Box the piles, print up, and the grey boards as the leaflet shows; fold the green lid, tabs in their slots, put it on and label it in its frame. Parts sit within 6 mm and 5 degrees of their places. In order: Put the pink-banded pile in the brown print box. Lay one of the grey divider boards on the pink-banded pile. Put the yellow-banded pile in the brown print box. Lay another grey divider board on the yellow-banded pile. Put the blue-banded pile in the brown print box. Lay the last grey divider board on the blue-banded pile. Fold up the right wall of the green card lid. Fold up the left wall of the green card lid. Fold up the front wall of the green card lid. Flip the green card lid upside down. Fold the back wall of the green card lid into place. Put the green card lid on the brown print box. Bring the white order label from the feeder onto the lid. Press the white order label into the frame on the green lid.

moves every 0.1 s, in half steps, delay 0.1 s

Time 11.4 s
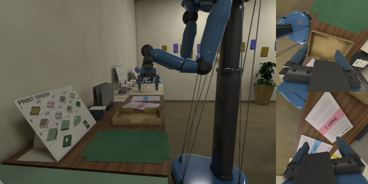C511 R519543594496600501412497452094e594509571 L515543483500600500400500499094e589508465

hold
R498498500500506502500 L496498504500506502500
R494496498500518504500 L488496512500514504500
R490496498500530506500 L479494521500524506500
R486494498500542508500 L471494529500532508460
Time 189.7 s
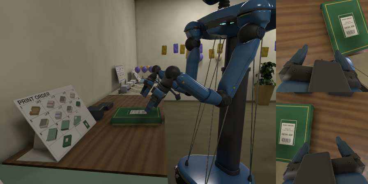C511 R508567557451587491482500598093e603560561 L516564458454585526549500587094e612552454

done
